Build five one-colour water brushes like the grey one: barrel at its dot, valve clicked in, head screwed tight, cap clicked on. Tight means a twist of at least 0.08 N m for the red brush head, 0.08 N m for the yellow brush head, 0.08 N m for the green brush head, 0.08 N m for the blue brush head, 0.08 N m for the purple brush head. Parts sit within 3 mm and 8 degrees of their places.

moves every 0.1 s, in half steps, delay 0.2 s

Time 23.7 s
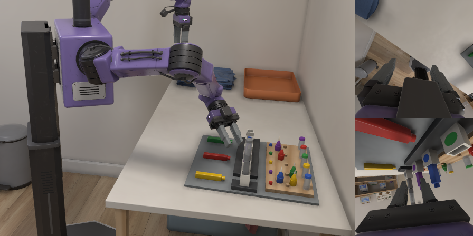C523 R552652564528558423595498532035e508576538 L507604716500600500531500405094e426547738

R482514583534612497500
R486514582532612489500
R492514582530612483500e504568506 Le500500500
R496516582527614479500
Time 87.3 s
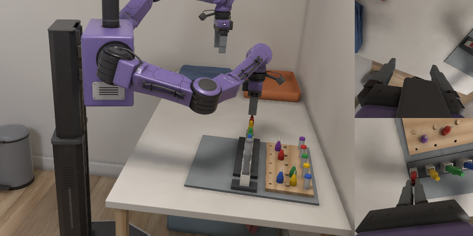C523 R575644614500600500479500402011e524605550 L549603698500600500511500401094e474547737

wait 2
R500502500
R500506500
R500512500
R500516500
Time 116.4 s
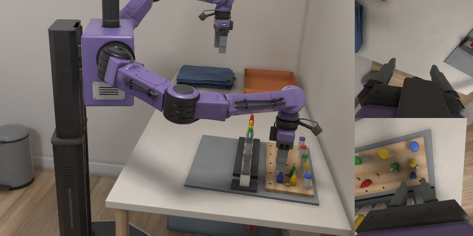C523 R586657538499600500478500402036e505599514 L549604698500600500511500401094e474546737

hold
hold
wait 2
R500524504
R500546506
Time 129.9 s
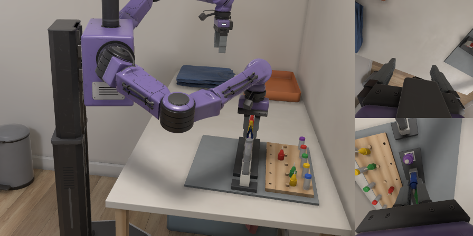C523 R565646568500600500405500531021e503605514 L549604698500600500511500401094e474546737

R500502500500630500500
R500502500500592500500
R500500500500548500500
R500500500
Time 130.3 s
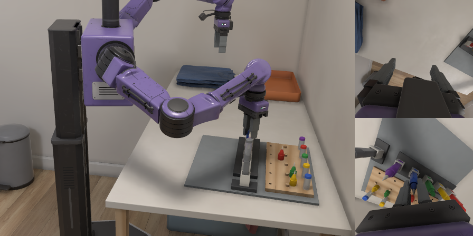C523 R565646568500600500459500591021e503610515 L549603698500600500511500401094e474546737

hold
hold
R500500500498454500510
R502500500498406500509
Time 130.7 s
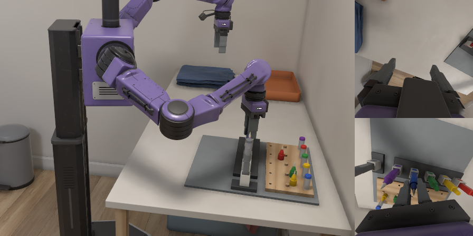C523 R565646568500600500479500598021e503611516 L549603698500600500511500401094e474546737

R502500498498370500500
R500498498500362500500e498480490
R500498500500362500500
R500500500500362500500
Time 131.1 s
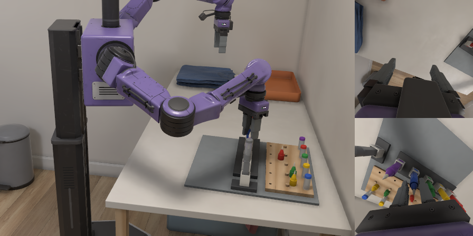C523 R565646568500600499440501580030e503608515 L549604698500600500511500401094e474546737

R500500500500362500500
R500500500500360500500
R500498500500360500500
R500500500500360500500
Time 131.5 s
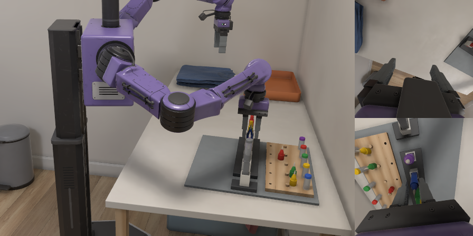C523 R565646568500600499400500499030e503603513 L549603698500600500511500401094e474546737

R500500500500362500500
R498500500500362502500e502482498
R498498500500362502500
R500498500500362500500
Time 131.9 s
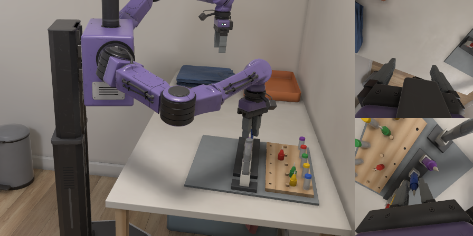C523 R565646568501600500427500432030e503599512 L549603698500600500511500401094e474546737

R500500500500360500500
R500500500500360500500e500484498
R500500500500360500500
R500498500500362500500
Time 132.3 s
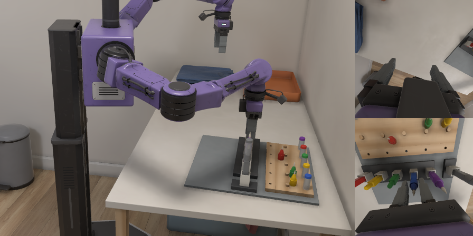C523 R565646568500600500512500401030e503595512 L549603698500600500511500401094e474547737

R500500500500362500500
R500500500500362500500e500488500
R500500500500360500500
R500500500500360500500
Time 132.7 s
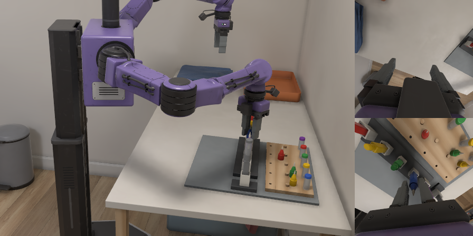C523 R565646568500600500581500442030e503592512 L549603698500600500511500401094e474546737

R500500500498360500500
R500500500498362500500
R500498500498362500500e502490500
R500498500500362502500
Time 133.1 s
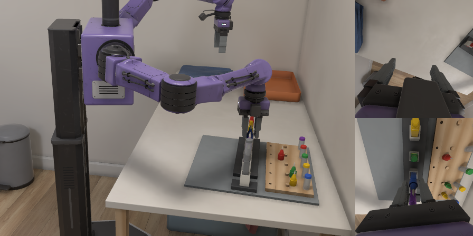C523 R565646568500600500599500512030e503590511 L549604698500600500511500401094e475546737

R500498500500362502500
R500500500500376502470
R500500500500454500500
R498500500500544500500
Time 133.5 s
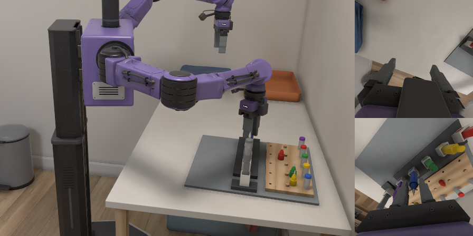C523 R565646568500600500558500581030e504588512 L549604698500600500511500401094e474547737

R500500500500612500500e500514498
R500500500500634500500
R500500500500638500500
R500500502500640498500
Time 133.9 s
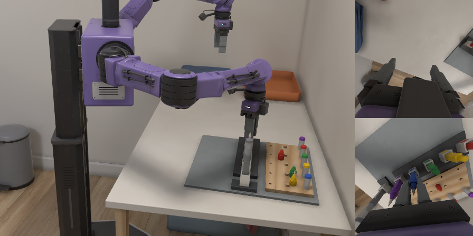C523 R565646568500600499567500574020e504588512 L549603698500600500511500401094e474546737

R500500502500640498500e498520500
R500500502502640498500
R500500500502638498500
R502500500502638498500
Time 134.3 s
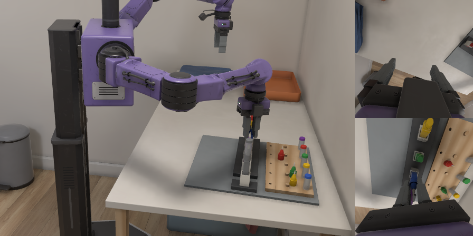C523 R565646568500600499600500499020e504591512 L549603698500600500511500401094e474547737

R502500500500638498500
R502500500500640498500e500520502
R502500500500640498500
R500502500500640498500
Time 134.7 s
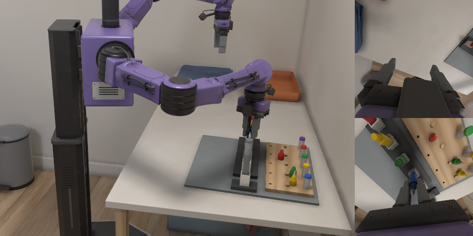C523 R565646568500600500574500433020e504593512 L549603698500600500511500401094e474547737

R500502500500640498500
R500502500500638498500e498524502
R500500500500638500500
R502500500500638500500
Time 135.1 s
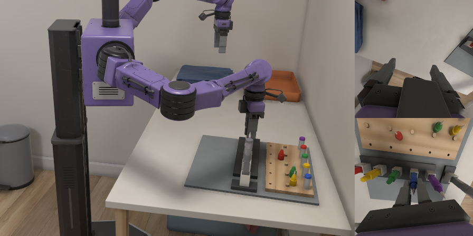C523 R565646568500600500499500400020e503596512 L549603698500600500511500401094e474546737

R502500500500640500500
R500502500500640500500
R500502500500640498500
R500502500500638498500e498530506
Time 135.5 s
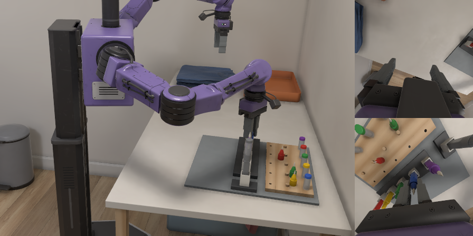C523 R565646568500600500425500433020e503600513 L549603698500600500511500401094e474546737

R500500500500638498500
R502500500502638500500
R502500500502640498500
R502500500500640498500
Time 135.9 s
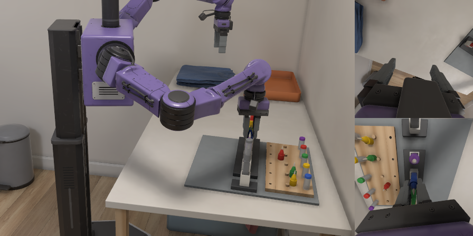C523 R565646568500600499402500521020e503605514 L549604698500600500511500401094e474546737

R500500500500640498500
R500500500500632498500
R500502500500592500500
R500502500500546500500
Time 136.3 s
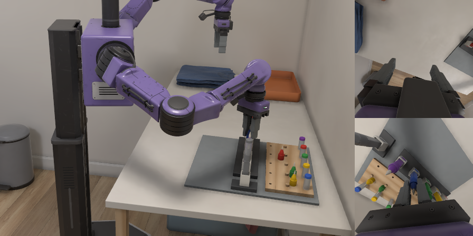C523 R565646568500600500442500581020e503608515 L549603698500600500511500401094e474546737

hold
hold
hold
R500500500500452498510
